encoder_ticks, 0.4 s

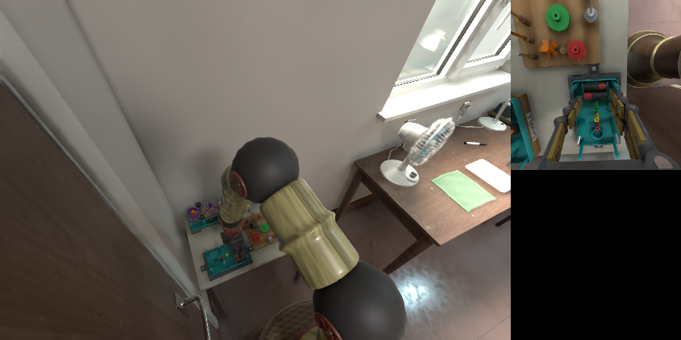R joints -25 18 41 102 -1 19 -77, 446 191 49, -1 -1 -100, -98 -21 1, 58. Torso joints 265. Camera 55 181 976, 66 -12 -74, -17 -99 0
1767,2254,2519,3206,2040,2263,1171,58,265

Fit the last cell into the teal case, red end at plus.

1767,2243,2514,3213,2041,2273,1171,58,266
